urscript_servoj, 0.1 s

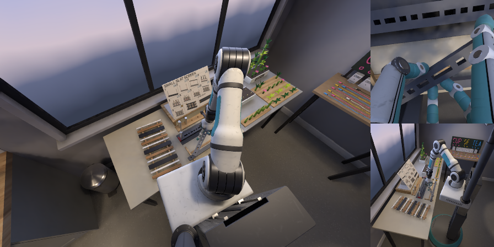R joints 30 50 117 0 13 112, 428 -210 107, 0 0 -100, -79 -62 0, 26, tips 0 -22 146, 95 -31 143, 12 17 146, -11 17 146, -95 -31 143. Torso joints 861. Base. Camera 7 156 1015, 50 -22 -83, -41 -91 0
servoj([0.5187, 0.8750, 2.0466, -0.0031, 0.2201, 1.9581])
rq_move(214)
set_thumb([0.000, -0.022, 0.146])
set_index([0.095, -0.031, 0.143])
set_middle([0.012, 0.017, 0.146])
set_ring([-0.011, 0.017, 0.146])
set_little([-0.095, -0.031, 0.143])
set_torso([0.861])
set_base([0.000, 0.000, 0.0000])

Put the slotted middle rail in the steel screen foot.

servoj([0.5173, 0.8334, 2.0579, 0.0290, 0.2527, 1.7800])
rq_move(237)
set_thumb([0.000, -0.007, 0.138])
set_index([0.099, -0.032, 0.140])
set_middle([0.009, 0.006, 0.141])
set_ring([-0.008, 0.004, 0.140])
set_little([-0.100, -0.033, 0.140])
